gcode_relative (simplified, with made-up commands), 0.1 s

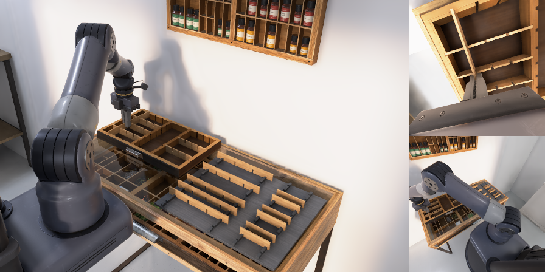R 562 355 35, -1 0 -100, -1 -100 0, 3. Base. Camera -343 -670 780, 70 50 -51, 60 -80 3

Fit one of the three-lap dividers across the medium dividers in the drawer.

G91 G1 X-0.5 Y-0.8 Z-4.0 A0.0 B0.0 C0.0 S0.3
